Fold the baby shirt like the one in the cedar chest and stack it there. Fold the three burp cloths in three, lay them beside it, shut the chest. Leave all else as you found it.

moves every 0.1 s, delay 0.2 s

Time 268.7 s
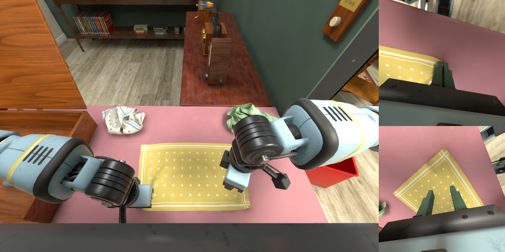C553 R530620290500600500459500409038e607558290 L460636275500600500400500499002e386562283 E500552

L511500498 B502511499
L513499498 B502513499
L514500498 B502514500
L515500497 B502515500
L515500497 B502515499
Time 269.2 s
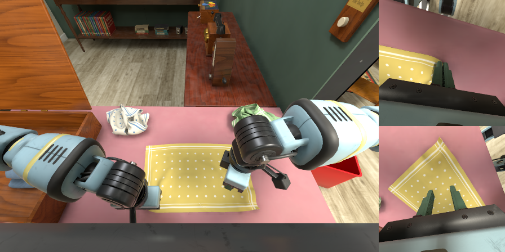C553 R530620290500600500459500409038e607558290 L467637274500600500400500499002e394564287 E500552

L515500498 B502516499
L515500498 B502515500
L514500497 B503515500
L514500497e515501507 B502514500
L513500498 B502512499
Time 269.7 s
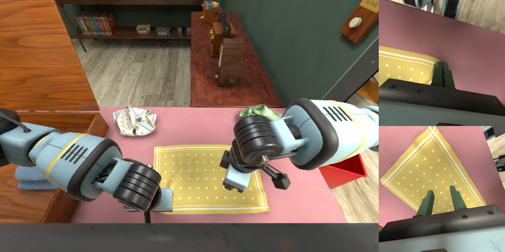C553 R530620290500600500459500409038e607558290 L475637272500600500400500499002e403567292 E500552

R500500500 L511500498 B502510499
L509500498 B501509500
L506500499 B501507500
L504500499 B501505500
hold
